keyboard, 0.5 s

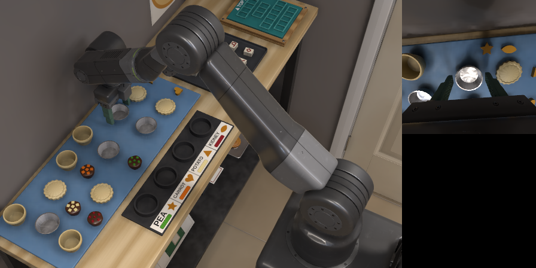R -227 1191 998, 0 100 0, 48 -1 87, 67. Base. Camera 1226, 0 79 61, 100 0 0

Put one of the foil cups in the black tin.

> f2 x14
